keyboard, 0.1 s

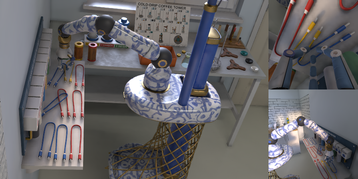R -247 1196 1747, 0 100 0, -98 0 -19, 21, tips 0 -19 146, 16 9 146, -16 9 146. Base. Camera 1253, 9 59 80, 99 -14 0

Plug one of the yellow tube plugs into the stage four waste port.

> d2 f6 i1
